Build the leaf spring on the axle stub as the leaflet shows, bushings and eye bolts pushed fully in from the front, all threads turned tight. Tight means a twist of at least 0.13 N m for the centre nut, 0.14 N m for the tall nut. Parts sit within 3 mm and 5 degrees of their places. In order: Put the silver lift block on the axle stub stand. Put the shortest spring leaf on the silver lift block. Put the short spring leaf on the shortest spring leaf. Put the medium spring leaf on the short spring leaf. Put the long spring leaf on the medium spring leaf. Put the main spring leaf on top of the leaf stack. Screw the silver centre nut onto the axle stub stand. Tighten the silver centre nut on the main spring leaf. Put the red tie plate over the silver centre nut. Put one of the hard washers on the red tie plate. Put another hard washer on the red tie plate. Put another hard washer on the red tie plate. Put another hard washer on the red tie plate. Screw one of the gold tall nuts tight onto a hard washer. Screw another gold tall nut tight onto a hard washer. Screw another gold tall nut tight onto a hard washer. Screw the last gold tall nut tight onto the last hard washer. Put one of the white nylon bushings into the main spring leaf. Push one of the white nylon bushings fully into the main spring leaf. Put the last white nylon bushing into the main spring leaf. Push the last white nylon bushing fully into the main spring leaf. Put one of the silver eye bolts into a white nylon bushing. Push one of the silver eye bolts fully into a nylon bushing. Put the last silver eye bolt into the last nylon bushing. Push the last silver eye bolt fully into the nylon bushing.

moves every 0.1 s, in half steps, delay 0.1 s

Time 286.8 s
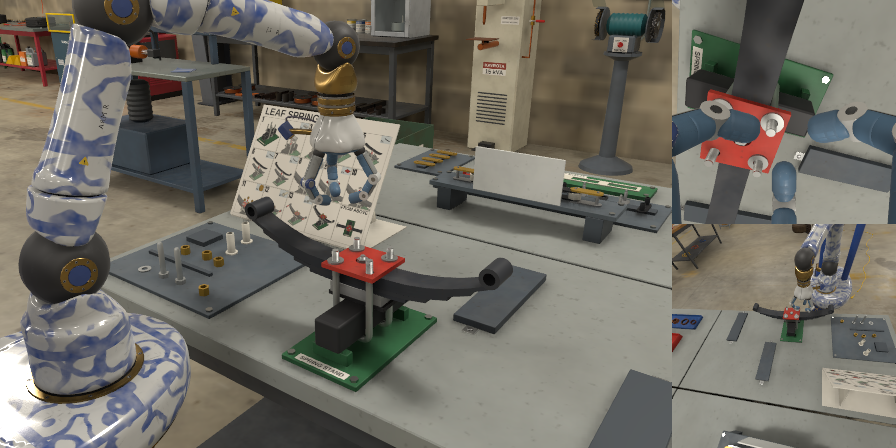C522 R498588495501600500577500564036t500474632i523513633m477513632e431509454

R417506568500492502500
R417508568500492502500
R415508568502492500500
R413506564502492500500
R412506559502492502500
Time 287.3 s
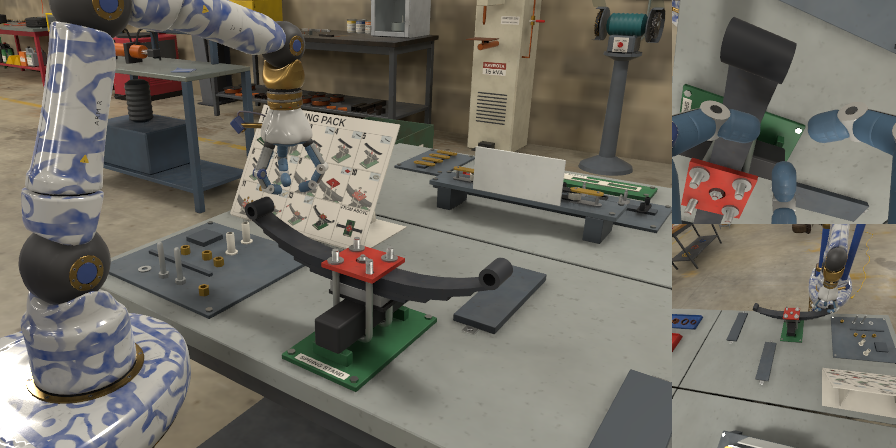C522 R476590513501600500572500569036t500474632i523513633m477513632e424508455

R410508557500492502500
R406508555500492500500
R403508548502492500500
R403506544502492502500
R401506540500492502500
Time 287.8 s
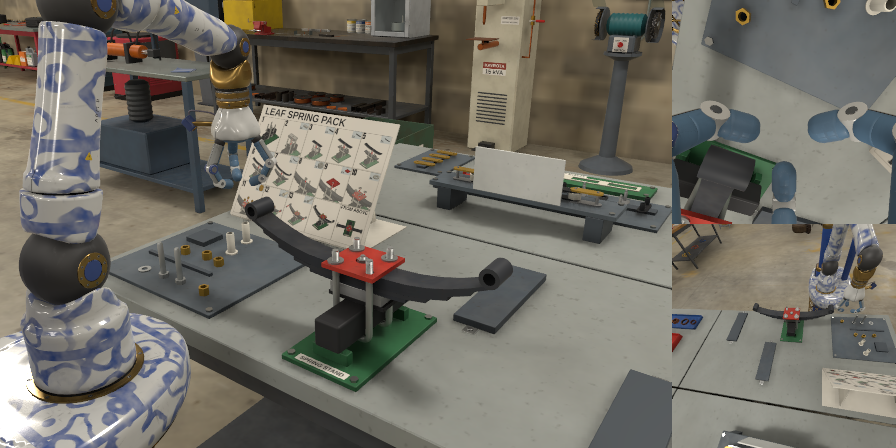C522 R451592527501600500567499574036t500474632i523513633m477513632e419507457

R400508538500492502500
R396510532500490502500
R397510528502492502500
R399518526502492500500
R401530524500490500500
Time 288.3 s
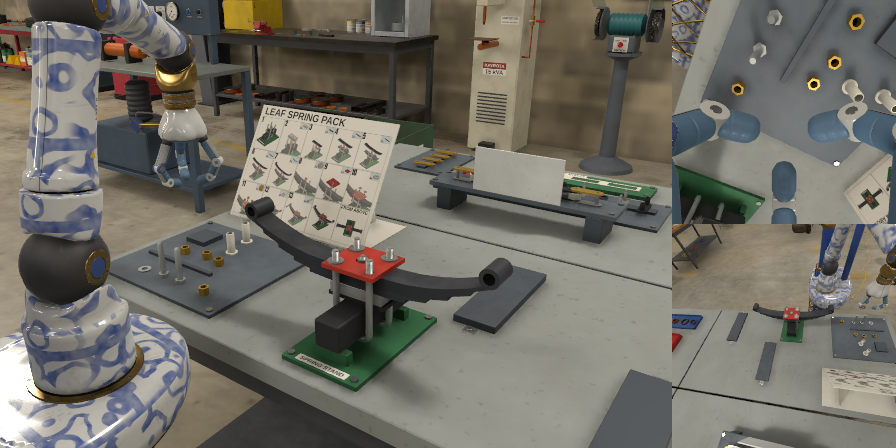C522 R425594536500600500561500579036t500474632i523513633m477513632e415508460

R409546523500490502500
R419562522500490502500
R434578515502490502500
R451590511502490500500
R469598507502490500500
